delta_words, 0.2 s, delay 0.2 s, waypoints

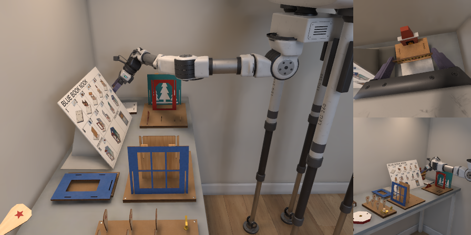R -326 481 1298, -66 74 -8, -11 0 99, 95. Base. Camera 588, 0 45 89, 100 0 0

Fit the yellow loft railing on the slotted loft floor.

R left 1 down 6 near 1 tipaway 0 close 10 B500500500
